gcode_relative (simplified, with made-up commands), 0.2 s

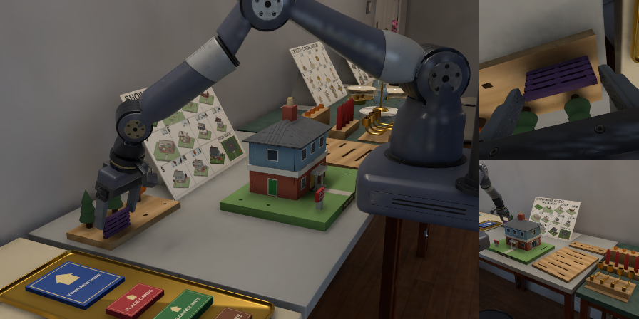R 638 309 57, 31 -1 -95, 2 100 0, 90. Base. Camera -77 1117 509, 44 -85 -30, -89 -45 -1

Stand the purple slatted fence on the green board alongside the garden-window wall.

G91 G1 X-0.2 Y0.4 Z-8.3 A0.0 B0.0 C0.0 S86.6
